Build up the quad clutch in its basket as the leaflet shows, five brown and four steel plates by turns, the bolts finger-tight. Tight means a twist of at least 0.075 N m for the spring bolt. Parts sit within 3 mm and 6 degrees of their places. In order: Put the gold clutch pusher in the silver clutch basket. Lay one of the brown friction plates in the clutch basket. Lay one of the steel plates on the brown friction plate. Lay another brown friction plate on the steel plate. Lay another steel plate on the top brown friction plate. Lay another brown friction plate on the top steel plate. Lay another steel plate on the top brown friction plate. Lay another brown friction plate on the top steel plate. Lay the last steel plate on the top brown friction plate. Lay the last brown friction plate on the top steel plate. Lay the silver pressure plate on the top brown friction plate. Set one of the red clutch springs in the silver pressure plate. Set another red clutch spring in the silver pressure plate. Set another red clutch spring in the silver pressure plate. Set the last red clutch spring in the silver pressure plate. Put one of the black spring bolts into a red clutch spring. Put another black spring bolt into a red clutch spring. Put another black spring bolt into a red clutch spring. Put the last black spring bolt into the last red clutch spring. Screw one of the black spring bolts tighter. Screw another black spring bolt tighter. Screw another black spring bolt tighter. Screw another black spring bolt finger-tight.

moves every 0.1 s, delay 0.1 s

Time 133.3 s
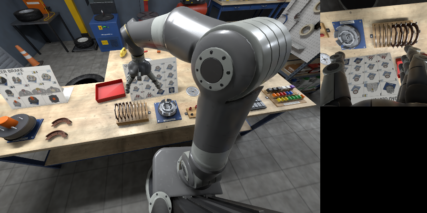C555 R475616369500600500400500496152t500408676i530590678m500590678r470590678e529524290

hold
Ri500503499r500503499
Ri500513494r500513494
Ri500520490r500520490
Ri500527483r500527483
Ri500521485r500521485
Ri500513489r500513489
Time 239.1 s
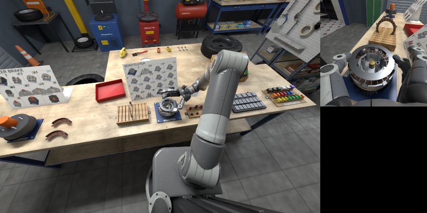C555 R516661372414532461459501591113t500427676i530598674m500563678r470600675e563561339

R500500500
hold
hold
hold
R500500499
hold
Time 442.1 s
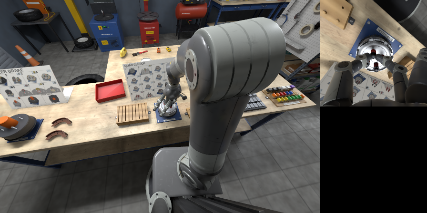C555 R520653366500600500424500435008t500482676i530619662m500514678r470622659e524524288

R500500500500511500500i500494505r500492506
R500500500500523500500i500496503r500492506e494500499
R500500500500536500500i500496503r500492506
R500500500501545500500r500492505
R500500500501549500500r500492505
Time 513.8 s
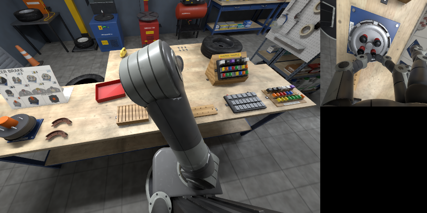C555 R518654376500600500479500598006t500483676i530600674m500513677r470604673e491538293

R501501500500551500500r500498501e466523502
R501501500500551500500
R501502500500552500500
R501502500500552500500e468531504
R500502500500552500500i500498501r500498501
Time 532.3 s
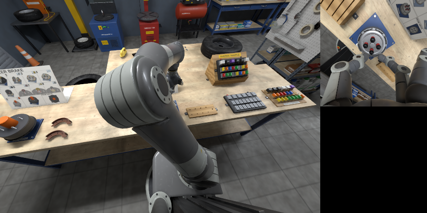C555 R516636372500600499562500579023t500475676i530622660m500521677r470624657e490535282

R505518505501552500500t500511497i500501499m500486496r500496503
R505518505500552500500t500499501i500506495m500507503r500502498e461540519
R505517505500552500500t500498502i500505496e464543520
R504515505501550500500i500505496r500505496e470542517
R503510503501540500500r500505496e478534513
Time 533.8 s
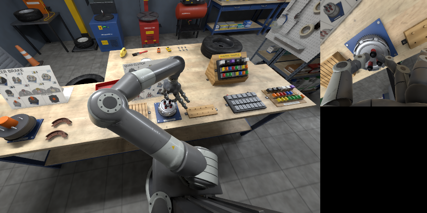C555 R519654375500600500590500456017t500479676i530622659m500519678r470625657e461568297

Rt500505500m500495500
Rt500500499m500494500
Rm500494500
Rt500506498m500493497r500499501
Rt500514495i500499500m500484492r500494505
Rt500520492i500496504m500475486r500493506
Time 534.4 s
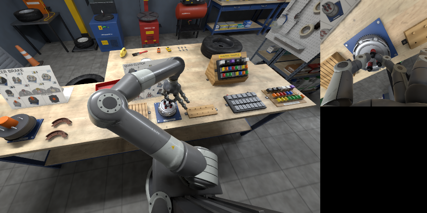C555 R519654375500600500590500456008t500482676i530620661m500513678r470623658e461568297

Rt500520492i500493505m500473486r500492506
Ri500493505m500473486r500492506
Ri500492506r500492506
Ri500492505r500492505
Rr500492505
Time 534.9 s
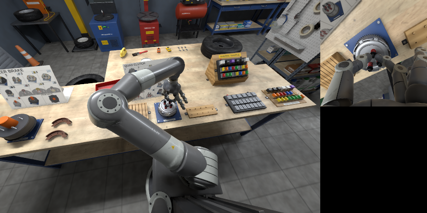C555 R519654375500600500590500456006t500483675i530609670m500513678r470611668e461568297

Rr500492505
Ri500495503r500492505
Ri500493504r500492504
Rr500493504
Rr500494503
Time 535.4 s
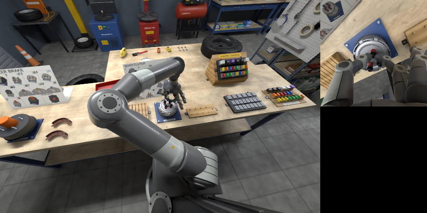C555 R519654375500600500590500456006t500483675i530600675m500513678r470599675e461568297

hold
hold
R501500500500501500500
R501500500500509500500
R500500500500518500500
R500500500500522500500
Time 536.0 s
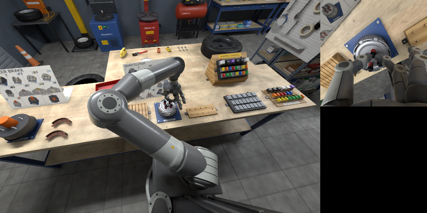C555 R519654375499600500587501451006t500483675i530599675m500513678r470595676e460570297

R500501500500523500500
R500502500500521500500t500516493i500499500m500475487
R499505501499518500500t500510496m500482492r500501499
R499506501499514500500t500510496m500481491r500502499
R499506501500511500500i500499500m500480490
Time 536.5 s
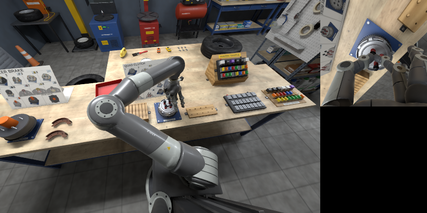C555 R519653375500600501561501421000t500490673i530597675m500508675r470595676e457577298

Rt500511495m500479489
R500506501
R500506501499500500500t500505497i500507496m500486493r500507496
Rt500496501i500517490m500500499r500517490
Rt500489503i500522486m500510502r500521487
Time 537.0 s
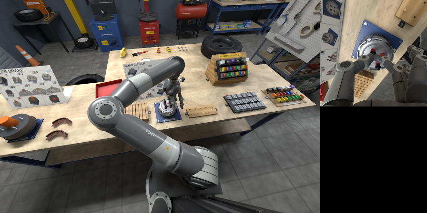C555 R519653375500600501553501415000t500490672i530600673m500508675r470600673e456579299

Rt500487504i500520486m500511503r500519487
Rt500485505i500513490r500513490
Rt500484505
Rt500488504
Rt500496501
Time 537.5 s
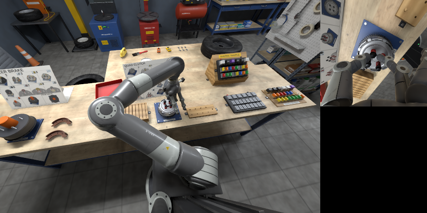C555 R519654375500600500553500415018t500478676i530623658m500519678r470624658e456580299

Rt500502499
Rt500505498
Rt500504499
hold
R500499500
R500493500
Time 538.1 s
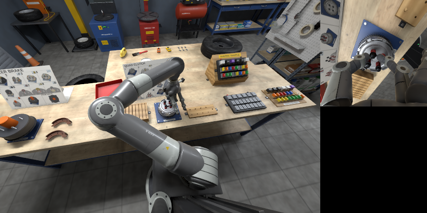C555 R519654375500600500553500415018t500477676i530624657m500519678r470625657e456580299

R500486500500498500500
R500478499500488500500
R500473499500476500500
R499474497500462500500
R498479497500450500500t500496500m500505500e525454482
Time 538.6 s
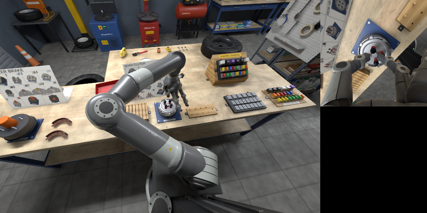C555 R519644375500600500574500432018t500478676i530624657m500519678r470625657e462565294

R498482497500445500500t500488500m500513500e530454481
R497482496500445500500t500485500m500515500e534455480
R497481495500445500500
R496483495500445500500
R496490496500445500500
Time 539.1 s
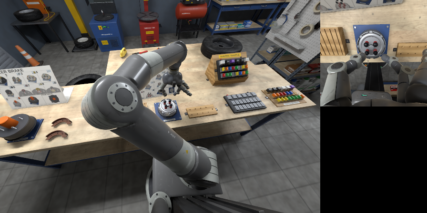C555 R517634373499600500598501520045t500465676i530624657m500533678r470625657e477545285

R497497496500445500500
R497500496500445500500
R497500496501448500500e540481493
R498499497501458500500
R498500498500469500500
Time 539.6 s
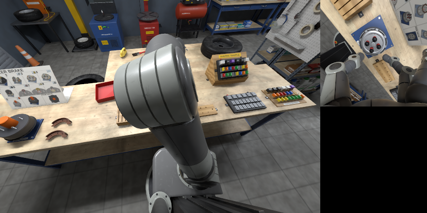C555 R515632370499600500530500595049t500462676i530624657m500535678r470625657e502529279

R499500499500484500500
hold
hold
hold
R501503502499511499500t500505500m500496500
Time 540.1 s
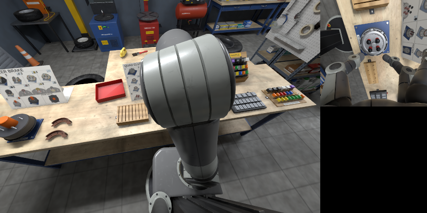C555 R515631370499600500502500600049t500462676i530624657m500535678r470625657e508526278

R502506502499524499500t500512500m500488500
R502510503500537499500t500512500e465515507
R503513504500547500500t500512500m500489500e456521509
R504516505500551500500t500507498i500498502m500490497r500499501e455527513
R505518506500551500500t500503500i500501500m500498500r500500499e457531515
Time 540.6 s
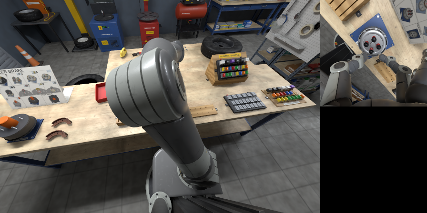C555 R516637372500600499561501579023t500475676i530624657m500522678r470625657e489536283

R505518506500551500500t500507498i500499501m500491497r500499501
R505518505501551500500t500514495i500493506m500480492r500496503
R504517505501551499500t500502500i500499500m500498500r500502498
R503515504500550499500t500496502i500502498m500508504r500503497
R502511503500540500500
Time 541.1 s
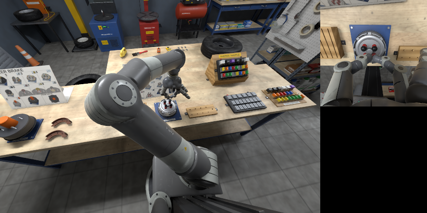C555 R518646374501600499600499493003t500484674i530621660m500510674r470622659e468556293

R502507502501528500500i500503498
R502503501501515500500
hold
hold
hold
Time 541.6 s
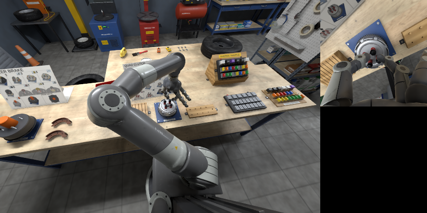C555 R519649375500600500590500457017t500479676i530625657m500519678r470624657e464562295

R500507499500502501500
R499514499500504501500
R500513500500503500500e493512505
R500509500t500504500m500496500
R500505500t500505500m500495500
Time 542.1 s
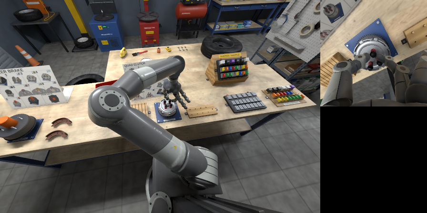C555 R519654375500600500589500454017t500479676i530625657m500519678r470625657e462566297

Rt500505500m500495500
Rt500501500m500499500
Rt500507497i500498502m500490496r500497502
Rt500514494i500495505m500479490r500493506
Rt500519491i500491508m500472486r500492506
Ri500491507m500475487r500492506
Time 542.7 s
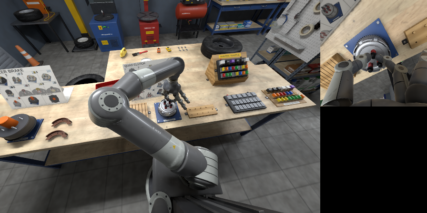C555 R519654375500600500589500454006t500482676i530621660m500512676r470620661e462567297

Rt500519491i500492506m500477489r500492506
Ri500492506r500492505
Ri500492505r500492505
Ri500493505r500492505
Rm500477489r500492505
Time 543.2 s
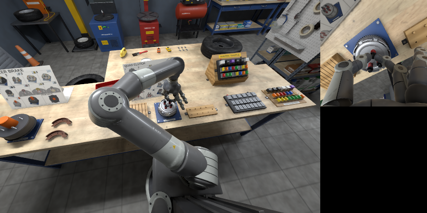C555 R519654375500600500589500454006t500483675i530610669m500512676r470609668e462567297

Ri500496502r500492504
Ri500501499r500492504
Ri500501499r500493503
Ri500498501
hold
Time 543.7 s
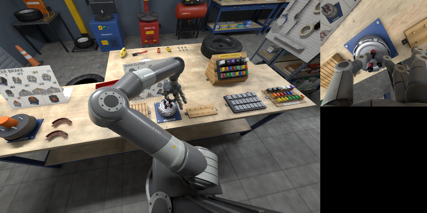C555 R519654375500600500589500454006t500483675i530605672m500512676r470595675e462567297

R500501500500501500500
R500501500500508500500i500497502
R500501500500516500500
R500501500500520500500
R500501500500522500500i500500499
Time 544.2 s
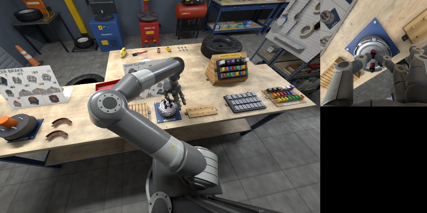C555 R519654375500600500580500440006t500483675i530601674m500512677r470595676e461569297

R500501499500521500500
R500502499500519500500i500500499
R500502499500515501500i500496502
R500502500499511501500i500494503
R500503500499506500500
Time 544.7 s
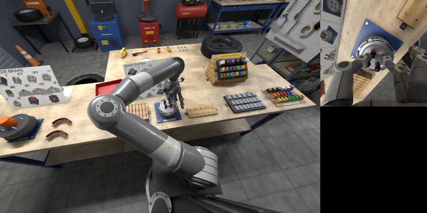C555 R519654375499600500557501417006t500484675i530599675m500513677r470595676e457576298

Rt500513495i500498501m500482492
Rt500501500i500502499m500495499
Rt500492503i500503499m500504502
Rt500491503m500506502
Rt500490504i500501499m500506502
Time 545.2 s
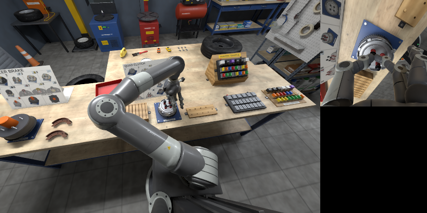C555 R519653375500600500554500416000t500490671i530598675m500511676r470595676e457576299

Rt500490504m500504501
Rt500488504i500502499m500503500r500502499
Rt500486505m500502500
Rt500485506
Rt500490504
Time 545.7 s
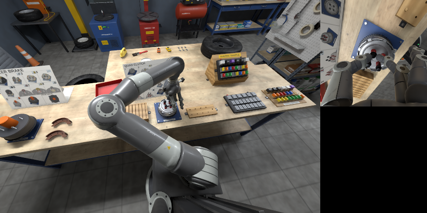C555 R518654375500600500554500416013t500480674i530600674m500517677r470596675e457577298

Rt500499501
Rt500504499i500504497m500501500r500506498
Rt500504499i500514491m500502501r500516491
R500498500i500516490r500519488
R500493500i500517489r500518488
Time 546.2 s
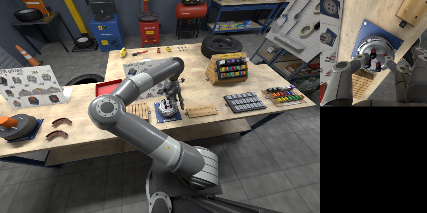C555 R519654375500600500554500416016t500478676i530609669m500518677r470607670e457577299

R500486500500499500500i500511491m500501500r500513491
R500477499500489500500i500507494m500501500
R500471498500476500500i500504496r500504497
R499474498500461501500
R498479498500450500500t500495500m500505500
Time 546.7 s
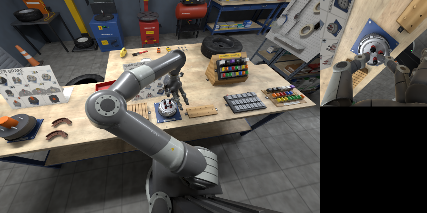C555 R518643375500600500574500432017t500479676i530623658m500519678r470624657e461568295

R498482496500445500500t500487500i500501499m500513500
R497482495500444500500t500484500m500515500r500501499e535457480
R497481495500445500500t500488500
R496483496500445500500
R496490495500445500500r500502498
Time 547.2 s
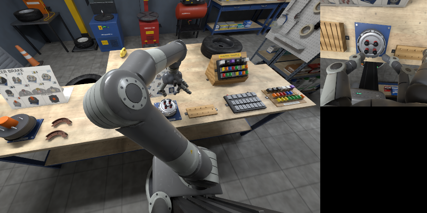C555 R517633372500600500595500531047t500464676i530624657m500534678r470623658e480543284

R497497495500445500500
R496500496500445500500
R497500497500448500500e540482496
R498500497500458501500
R499500498500469501500
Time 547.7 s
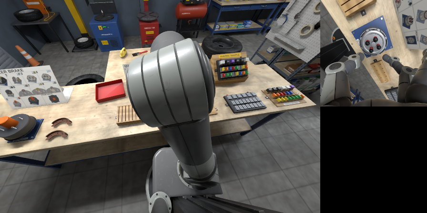C555 R515632370500600500522500598049t500462676i530624657m500535678r470623659e504528279

R499499499500484500500
hold
R499500500500500500500
hold
R501501500500502500500t500504500m500496500r500502498
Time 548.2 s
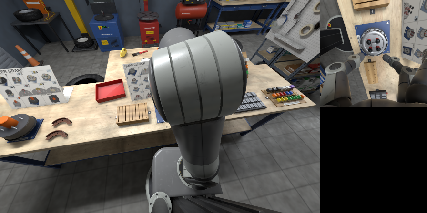C555 R515632370499600500501500600049t500462676i530624657m500535678r470623659e511525279

R501503499500512499500t500512500m500488500e488504500
R502507498500524499500t500512500
R504513497500538500500t500512500m500489500e469512501
R507518496500549500500t500507498i500499502m500491497r500501499
R508521496500554500500t500503500i500501500m500498500r500503498
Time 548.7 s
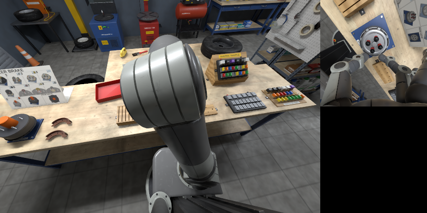C555 R516636369500600499545501589024t500475676i530624657m500522678r470622659e502528279

R508522495501555500500t500506498i500498502m500491497r500502498
R508521495501554500500t500514495i500495505m500480492r500498501
R507519495500552500500t500502500i500499500m500498500r500501499e456535511
R505515497500542500500t500507498i500499500m500492498r500496503
R503510498500530500500t500494503i500504496m500512506r500503498
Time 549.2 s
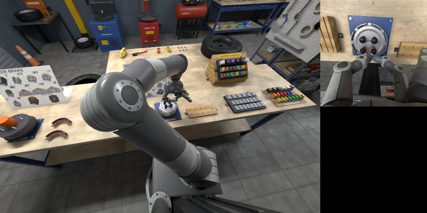C555 R520647366500600500600500509003t500484673i530621660m500510674r470622659e478544284

R502504498500516500500
R501501499
Rm500504501
hold
R501501500r500501499
R500508500500501500500t500499500
